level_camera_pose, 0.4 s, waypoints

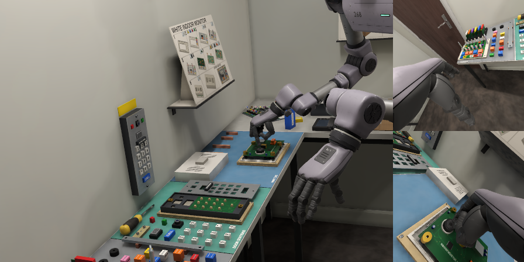R 177 634 1758, -14 99 2, -98 -15 10, 0, tips 23 42 81, 20 47 124, 5 44 74, -11 40 67, -27 37 60. L 204 483 909, 0 100 0, 93 0 36, 96, tips 15 12 123, 26 -105 124, 5 -106 125, -16 -106 122, -40 -102 103. Base. Camera 706, -3 30 95, 99 11 0
R544658689486599502402485510000t500500500i500500500m500500500r500500500l500500500 L551621477500600500593500536096t500500500i500500500m500500500r500500500l500500500 B500500500

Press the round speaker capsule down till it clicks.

R545661690483599504404483521000t500500499i500501500r500500501
